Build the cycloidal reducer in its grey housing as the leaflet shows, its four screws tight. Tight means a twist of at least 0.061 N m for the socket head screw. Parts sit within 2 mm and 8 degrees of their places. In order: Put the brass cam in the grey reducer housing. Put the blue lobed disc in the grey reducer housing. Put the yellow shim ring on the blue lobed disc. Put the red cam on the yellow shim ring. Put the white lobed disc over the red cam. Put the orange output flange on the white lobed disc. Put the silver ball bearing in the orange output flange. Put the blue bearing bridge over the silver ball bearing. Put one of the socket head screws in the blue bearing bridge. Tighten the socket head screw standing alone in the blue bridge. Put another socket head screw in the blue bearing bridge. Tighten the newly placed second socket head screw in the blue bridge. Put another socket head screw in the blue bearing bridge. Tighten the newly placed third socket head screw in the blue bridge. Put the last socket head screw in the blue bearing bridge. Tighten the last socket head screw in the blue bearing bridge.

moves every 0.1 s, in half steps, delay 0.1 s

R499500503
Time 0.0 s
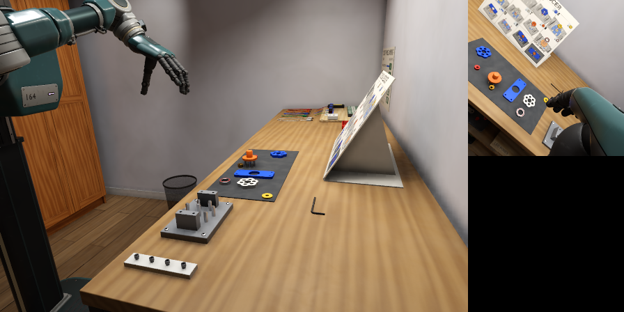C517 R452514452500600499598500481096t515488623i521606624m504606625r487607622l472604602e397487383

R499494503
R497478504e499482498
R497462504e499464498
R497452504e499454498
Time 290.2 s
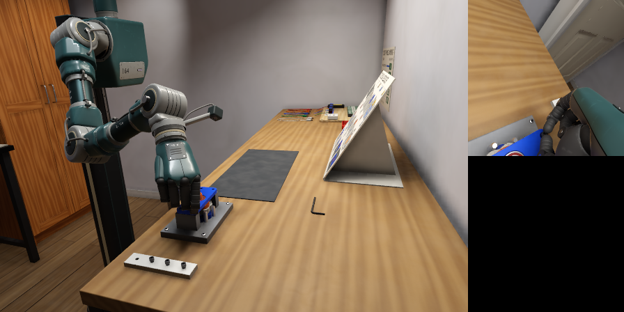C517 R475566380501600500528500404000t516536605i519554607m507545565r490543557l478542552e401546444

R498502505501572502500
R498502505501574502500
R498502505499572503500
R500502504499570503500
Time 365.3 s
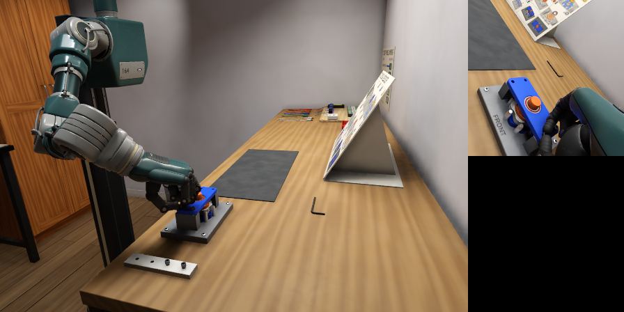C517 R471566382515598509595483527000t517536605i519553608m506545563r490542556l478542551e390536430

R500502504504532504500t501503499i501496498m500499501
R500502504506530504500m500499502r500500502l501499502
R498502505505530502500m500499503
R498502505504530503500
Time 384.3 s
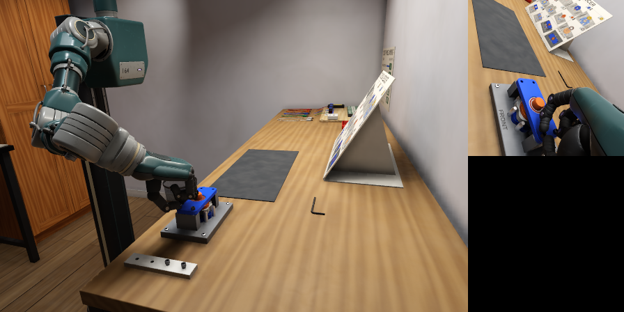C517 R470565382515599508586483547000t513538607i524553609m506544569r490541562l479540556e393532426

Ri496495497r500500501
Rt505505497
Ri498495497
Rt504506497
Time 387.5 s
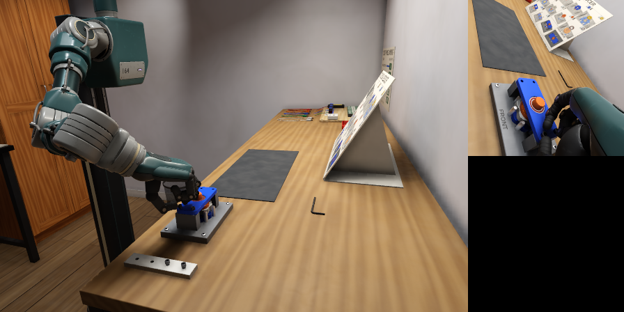C517 R470566382515599508586483547002t515534606i522558608m506544570r490541563l478540556e393532426

Rt500505499i500495499
Rt504507498i496493498
Rt505507498i495493497
Rt505504499i497495498
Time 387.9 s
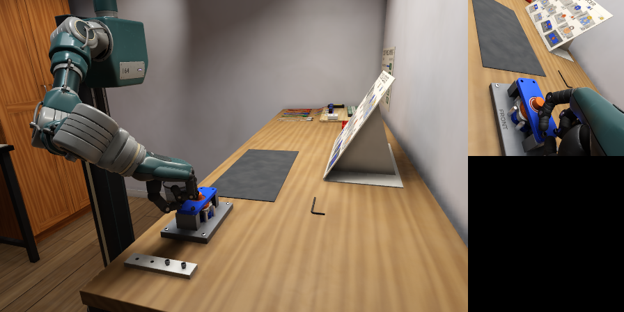C517 R470566382515599508586483547000t511539605i525552608m506544570r490541563l478540556e393532426

R499500503
Rt505504498i497495497
Rt506504497
hold
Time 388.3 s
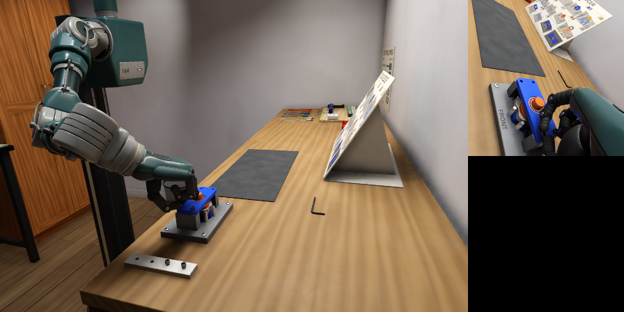C517 R470565382515599508586483547000t513538606i524553609m506544570r490541563l478540556e393532426

Rt506505497i498495497
hold
Rt504506497
hold
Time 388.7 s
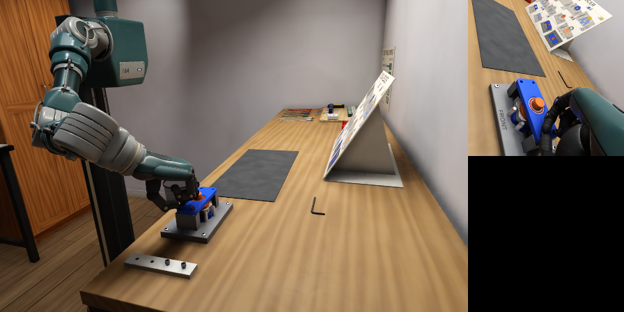C517 R470565382515599508586483547000t517537606i520554609m506544570r490541563l478540556e393532426

Rt502498499i499502499
Rt503497499i499505499
Rt501497500i499505500
Rt497498500i502503500
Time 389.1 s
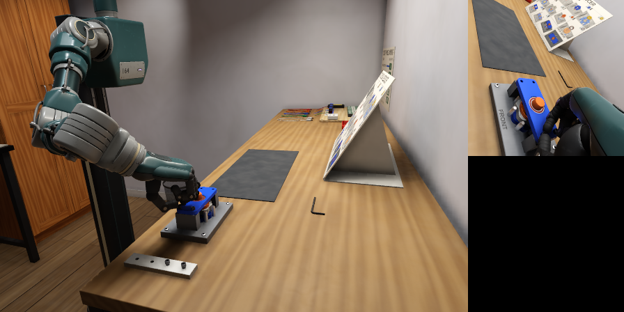C517 R470566382515599508586483547000t519536605i519556608m506544570r490541563l478540556e393532426

Rt493500500i506500500
Rt491501500i508497500
Rt493502500i506496500
Rt497503500i501495500
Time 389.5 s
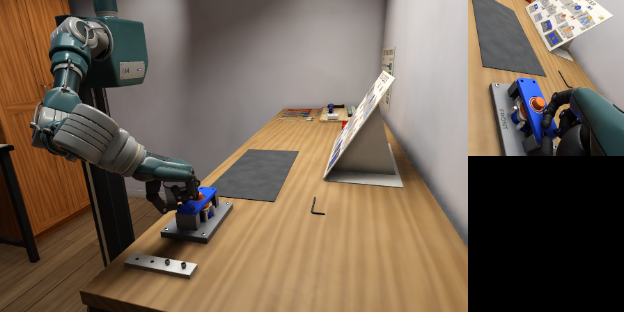C517 R470566382515599508586483547001t513535606i525558608m506544570r490541563l478540556e393532426

Rt502506499i497494498
Rt505508498i495493497
Rt505505499
Rt505504499i497495498
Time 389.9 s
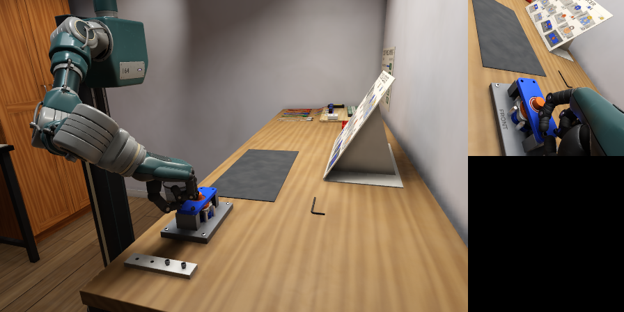C517 R470566382515599508586483547000t511539606i525553608m506544570r490541563l478540556e393532426

Rt505504498
Rt505504498i497495497
Rt505505497
Rt505505497
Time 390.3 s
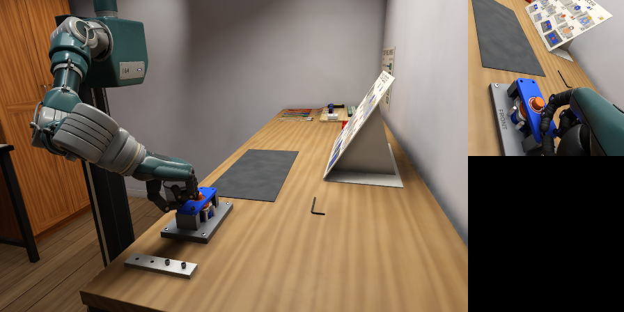C517 R470565382515599508586483547000t514538607i523553609m506544570r490541563l478540556e393532426

Rt505505497i498495497
Rt505506497
hold
Rt502499499i499501499
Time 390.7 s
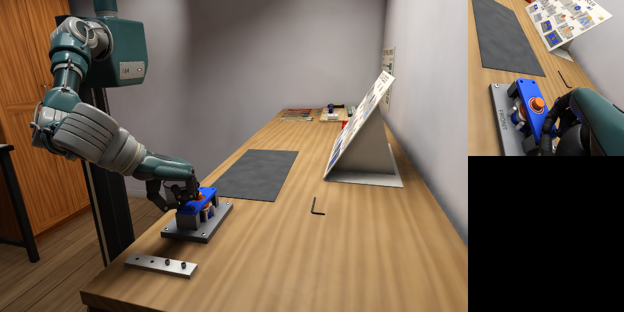C517 R470565382515599508586483547000t517537606i519554609m506544570r490541563l478540556e393532426

Rt502498499i499504499
Rt502497499i499505500
Rt499497500i501504501
Rt494499500i504501500
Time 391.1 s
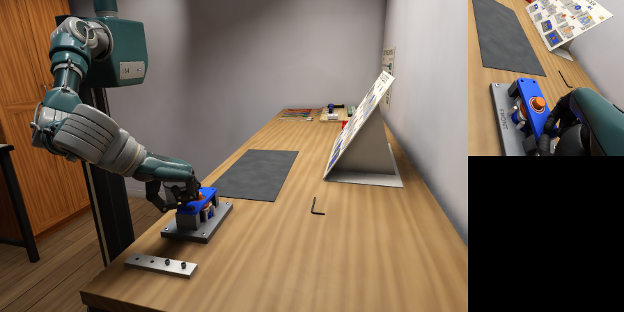C517 R470566382515599508586483547001t519535605i518557608m506544570r490541563l478540556e393532426

Rt491501501i507498500
Rt491502501i507497500
Rt496503500i504496500
Rt501505499i499494499
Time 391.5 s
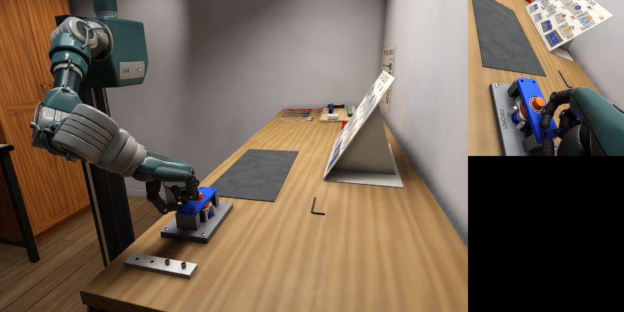C517 R470566382515599508586483547001t511535606i525557608m506544570r490541563l478540556e393532426

Rt505507498i496492498
Rt505507498i496493497
Rt505504498
Ri497496497
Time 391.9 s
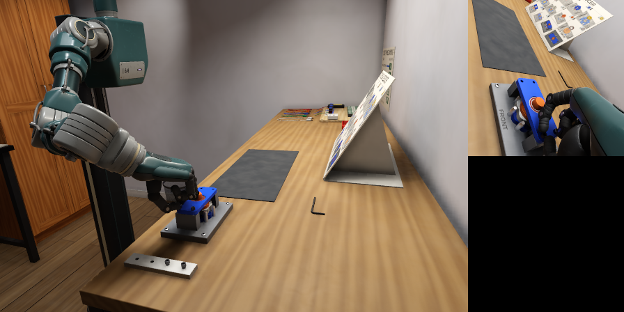C517 R470565382515599508586483547000t511538606i525552609m506544570r490541563l478540556e393532426

Rt506504498
Rt506505497i497496496
Rt506505497i497495496
Ri497495497
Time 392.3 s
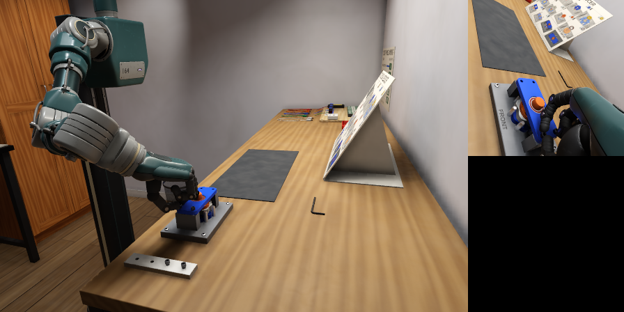C517 R470566382515599508586483547000t514537607i523553609m506544570r490541563l478540556e393532426

Rt504506497
Rt504506497
hold
Rt502498499i498502500
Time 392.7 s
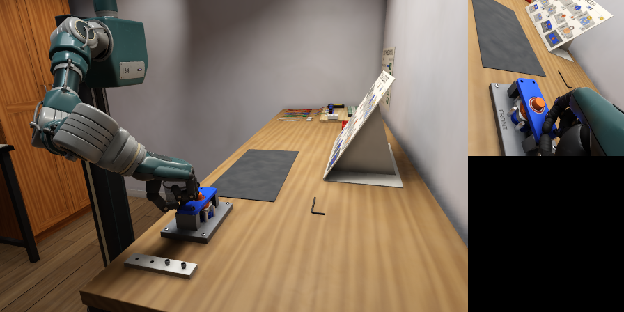C517 R470565382515599508586483547000t517537607i520554609m506544570r490541563l478540556e393532426

Rt502497499i498505500
Rt501497499
Rt497498500i503503500
Rt492500500i507500499
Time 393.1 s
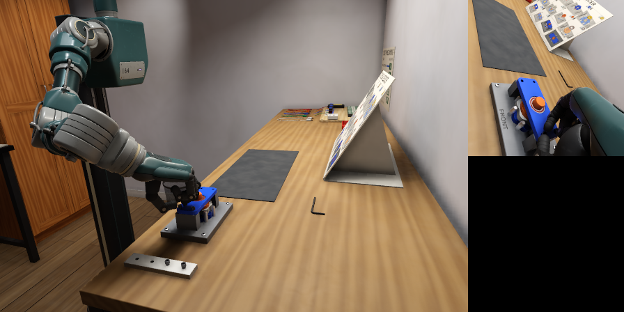C517 R470566382515599508586483547002t520534605i518558608m506544570r490541563l478540556e393532426

Rt490502501i508497500
Rt493503500i505496500
Rt499504499i501495499
Rt504506499i497493498
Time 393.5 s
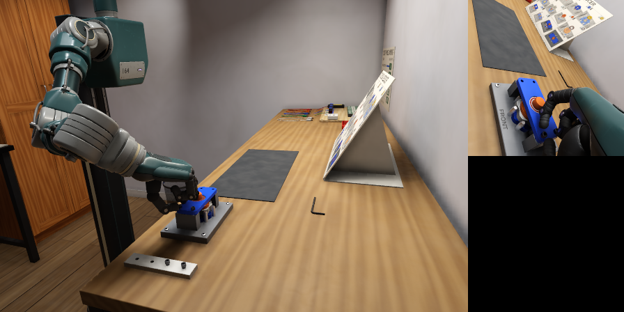C517 R470566382515599508586483547000t510536606i527556608m506544570r490541563l478540556e393532426

Rt505507498i495493497
Rt505505499i496495498
hold
Rt505504498i497495497
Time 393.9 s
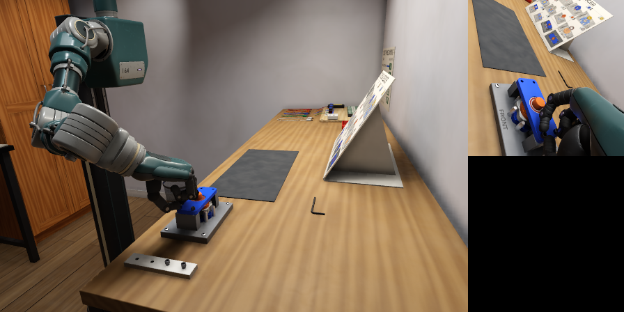C517 R470565382515599508586483547000t512538606i524553609m506544570r490541563l478540556e393532426

Rt505504497
hold
Rt504505497i498495497
Rt504505497
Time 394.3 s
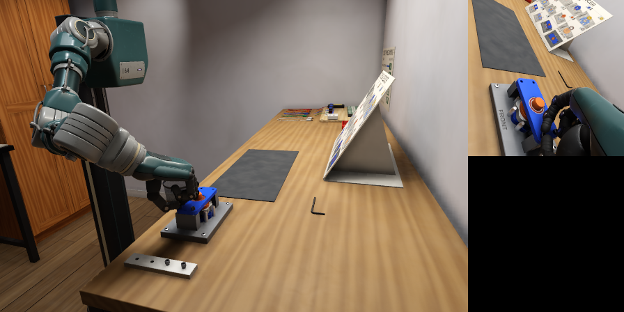C517 R470565382515599508586483547000t515537606i522554609m506544570r490541563l478540556e393532426

Rt505506497
hold
Rt502499500i499501500
Rt502498499i499504500
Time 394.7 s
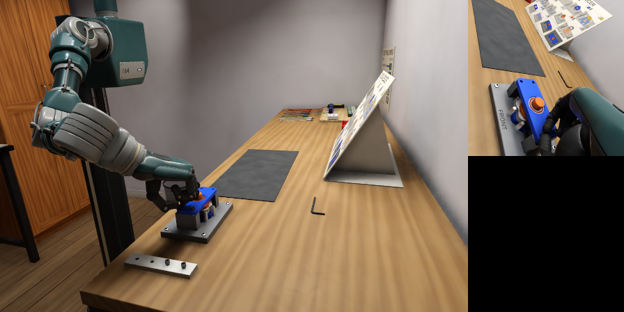C517 R471565382515599508586483547000t518537606i519554609m506544570r490541563l478540556e393532426

Rt501497499i499505500
Rt498498500i501504500
Rt494499500i505501499
Rt491501501i508498500
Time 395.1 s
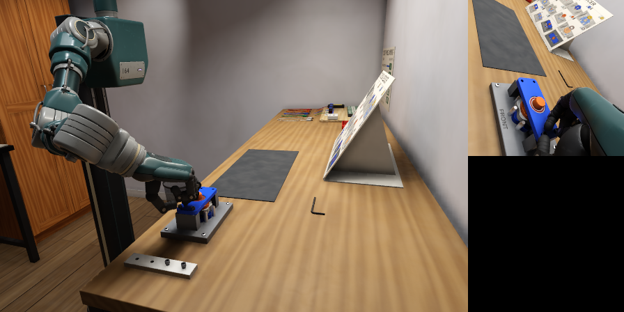C517 R470566382515599508586483547002t519534605i519559608m506544570r490541563l478540556e393532426

Rt492502500i507497500
Rt496503500i503496500
Rt502505499i498494499
Rt505507498i495492497
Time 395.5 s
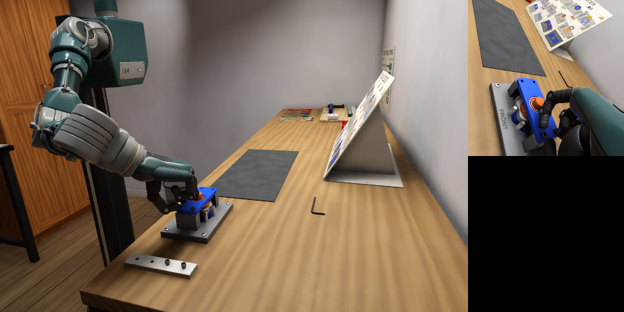C517 R470566382515599508586483547000t509536606i527556608m506544570r490541563l478540556e393532426

Rt506506499
Ri497495498
Rt505504498
hold
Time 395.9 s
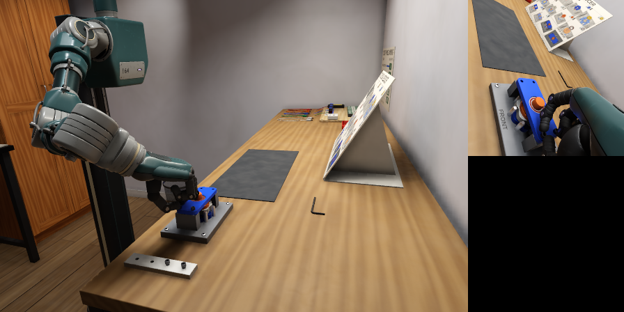C517 R470565382515599508586483547000t513538607i524553609m506544570r490541563l478540556e393532426

Rt505505497i497495496
Rt505505497
Rt505505497i497495497
Rt505506497
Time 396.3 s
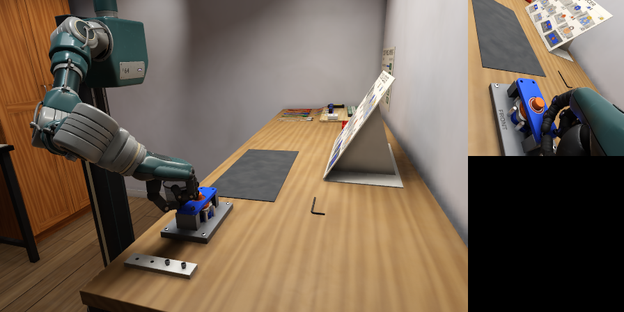C517 R470565382515599508586483547000t515537607i521554609m506544570r490541563l478540556e393532426

hold
Rt502500499i500500499
Rt503498499i500503500
Rt502497499i499505500
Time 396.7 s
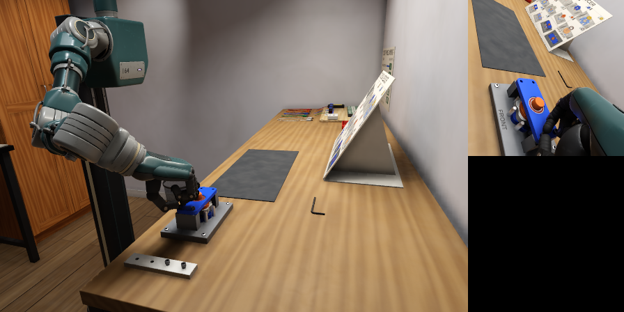C517 R470565382515599508586483547000t518537606i519554609m506544570r490541563l478540556e393532426

Rt500497500i500504500
R499498503t495499500i503502500
Rt491500500i507499500
Rt490502500i508497500
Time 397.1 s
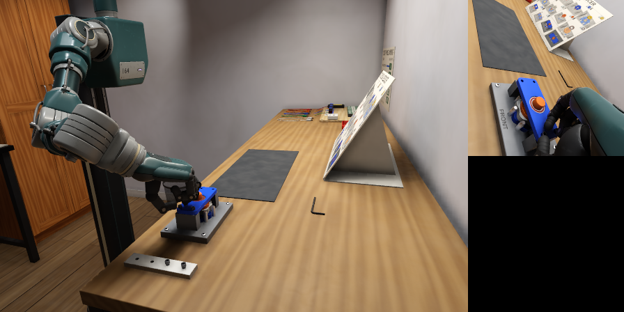C517 R470566382515599508586483547002t518534606i519559608m506544570r490541563l478540556e393532426

Rt495503500i505496499
Rt500505500i500495499
Rt504507499i496493498
Rt505507498i495493498
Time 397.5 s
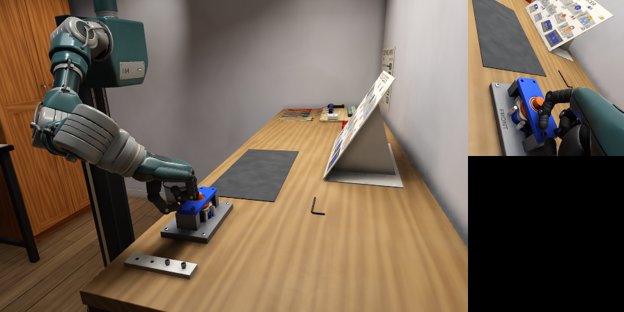C517 R470566382515599508586483547000t510537606i527554608m506544570r490541563l478540556e393532426

Rt505504498
Ri497495497
Rt506505497i498495497
Rt505505497i498495497
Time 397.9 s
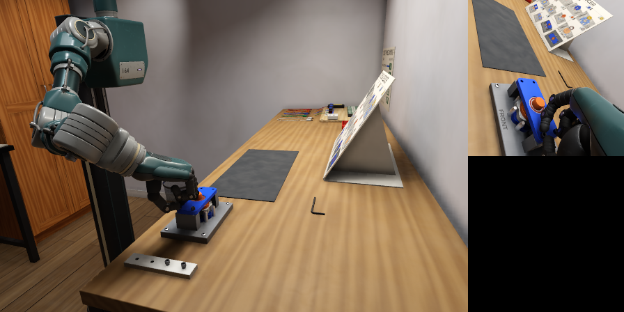C517 R470566382515599508586483547000t513538607i523553609m506544570r490541563l478540556e393532426

Rt505505497i498495497
Rt505506497i498495497
Ri498495496
Rt505506496
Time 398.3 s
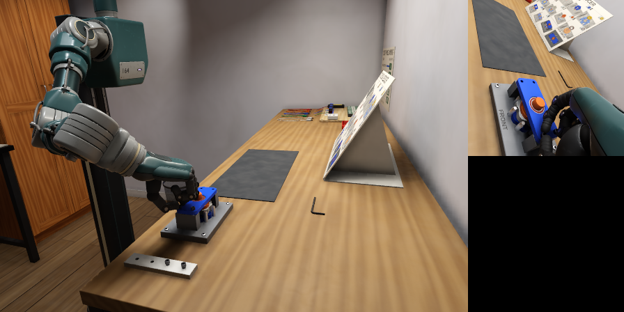C517 R470565382515599508586483547000t516537607i521554609m506544570r490541563l478540556e393532426

Ri500495497
Rt502499499i500502500
Rt501498499i499505500
Rt501497499
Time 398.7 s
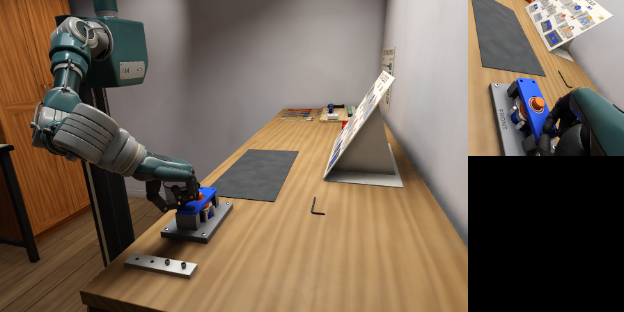C517 R471566382515599508586483547000t519536606i519554608m506544570r490541563l478540556e393532426

Rt497498500i502503500
Rt493499500i506500500
Rt490501501i508497500
Rt493502500i506496500
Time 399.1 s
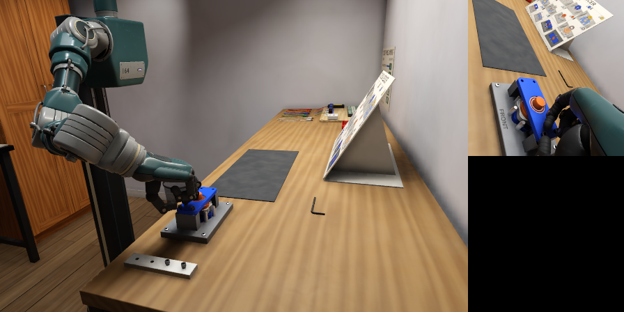C517 R470566382515599508586483547002t516534605i521559608m506544570r490541563l478540556e393532426

Rt498504500i502495500
Rt503506499i497494499
Rt505508498i495493497
Rt505505499
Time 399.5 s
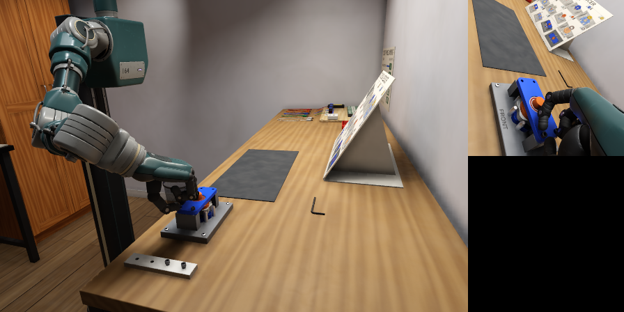C517 R470566382515599508586483547000t511538606i526553608m506544570r490541563l478540556e393532426

hold
hold
hold
Rt504504498
